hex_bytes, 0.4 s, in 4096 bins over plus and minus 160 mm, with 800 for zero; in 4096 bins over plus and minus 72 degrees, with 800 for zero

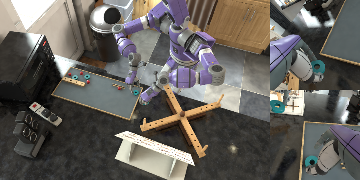R 14 1288 891, 33 91 -27, -64 0 -77, 32, tips 15 14 124, 15 79 125, 6 44 74, -10 40 66. L 76 1213 741, -1 100 0, 87 1 50, 22, tips 16 -21 124, 15 -71 125, 7 -45 63, -10 -43 56. Base. Camera 1345, 1 82 57, 100 -1 0

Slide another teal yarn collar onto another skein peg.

8057FD804800800800A968008008008008008008008008008008008007F67FD800800800800EB87ED85D81B7F27A88258008008008007EE7FF800800800
